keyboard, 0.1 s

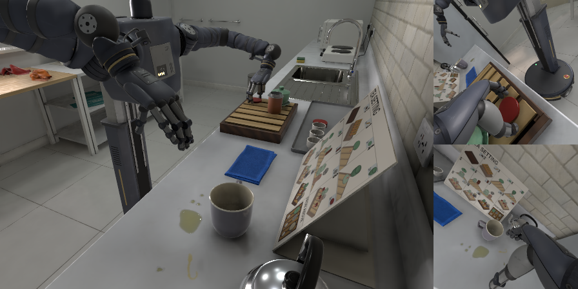R -109 240 481, 0 100 0, 92 0 -40, 96, tips 15 -12 123, 21 106 124, 4 106 125, -13 107 122, -28 104 102. L 183 405 1192, 1 100 -3, 64 2 77, 66, tips 15 -7 125, 24 -88 126, 6 -88 126, -10 -42 58, -22 -41 52. Base. Camera 1364, 0 48 88, 100 0 0

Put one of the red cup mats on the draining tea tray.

L> r1 z8 ring 0 0 1
